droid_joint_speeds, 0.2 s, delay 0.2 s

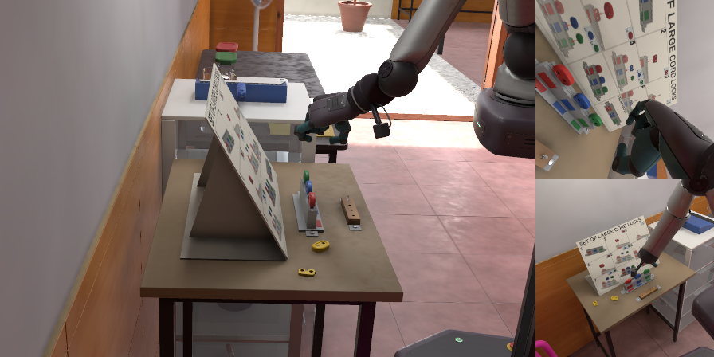R joints -52 36 -14 117 92 -38 -84, 482 157 914, 17 -56 -81, 97 22 5, 21, tips 16 22 107, 17 72 108, 7 43 74, -10 40 66, -22 39 60. Torso joints 696. Base. Camera 359 1542 1373, 15 -92 -37, -98 -18 4

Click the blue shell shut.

[-0.06, -0.01, -0.07, 0.01, 0.02, 0.04, -0.01, 0.78, 0.000, 0.000, 0.000, 0.000, 0.000, 0.000, 0.000, 0.000, 0.000, 0.000, 0.000, 0.000, 0.000, 0.000, 0.000, 0.000, 0.000, 0.000, 0.00]
